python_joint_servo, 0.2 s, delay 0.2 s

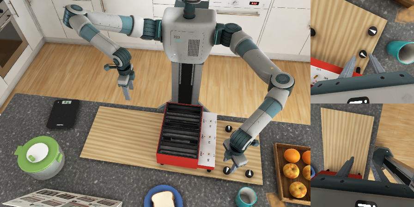R joints 138 50 -129 126 -65 75 153, 465 -272 1162, 0 0 -100, -100 0 0, 65. L joints 93 36 -101 73 -85 82 -23, 727 287 1002, 0 0 -100, 87 50 0, 53. Torso joints 778. Base. Camera 1288 76 2193, -59 -15 -79, -18 98 -5
right.servo_j([2.407, 0.870, -2.247, 2.202, -1.142, 1.301, 2.669])
right.gripper.move(0.065)
left.servo_j([1.628, 0.621, -1.766, 1.281, -1.481, 1.426, -0.397])
left.gripper.move(0.053)
torso.move(0.778)
base.move(0.000, 0.000, 0.000)

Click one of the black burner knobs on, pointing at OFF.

left.servo_j([1.568, 0.609, -1.776, 1.258, -1.511, 1.371, -0.402])
